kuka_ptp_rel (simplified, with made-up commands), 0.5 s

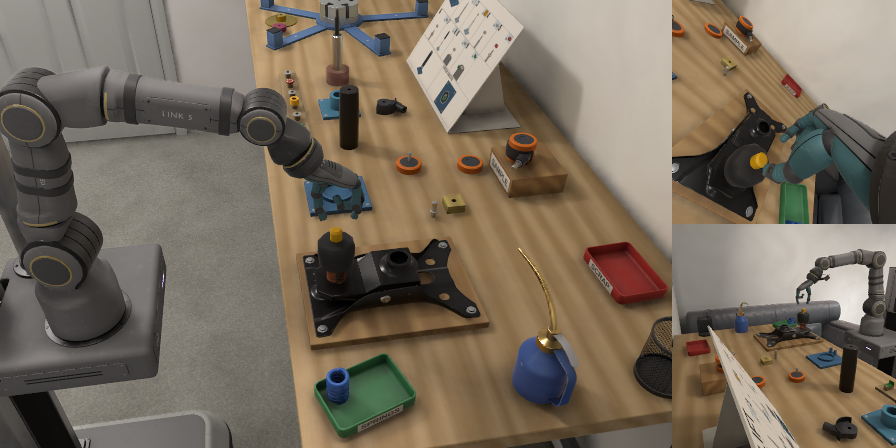R joints 10 0 2 100 2 43 -3, 510 -46 194, 0 0 -100, 100 -10 0, 24, tips 13 14 104, 13 65 105, 5 37 63. Torso joints 456. Base. Camera 392 -816 817, 11 76 -64, 99 -15 -1

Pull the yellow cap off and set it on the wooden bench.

PTP_REL {A1 -0.06, A2 0.07, A3 0.02, A4 1.74, A5 0.00, A6 -1.80, A7 0.02}
GRIP(23.2)
